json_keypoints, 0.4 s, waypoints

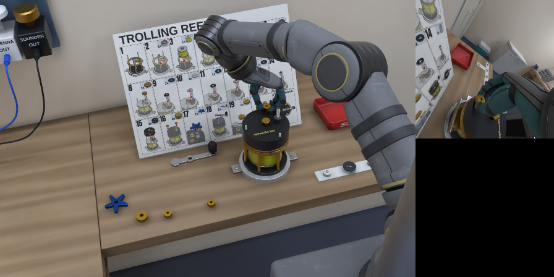R 533 76 962, 0 0 -100, -34 -94 0, 11, tips 12 28 104, 20 51 104, 5 51 104. Base. Camera -220 350 1658, 70 -13 -70, -23 -97 -6
{"arm": {"points": [533.4, 75.6, 1082.5, 538.3, 90.0, 962.5, 527.8, 61.2, 962.5], "thumb": [12.3, 27.5, 104.1], "index": [20.1, 50.9, 104.5], "middle": [5.2, 50.6, 104.3]}, "base": [0.0, 0.0, 0.000]}

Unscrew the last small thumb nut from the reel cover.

{"arm": {"points": [533.4, 73.9, 1083.0, 531.0, 84.3, 963.1, 535.3, 64.7, 962.9], "thumb": [13.9, 41.7, 99.1], "index": [19.2, 44.1, 102.7], "middle": [5.0, 45.2, 101.7]}, "base": [0.1, -0.2, 0.000]}
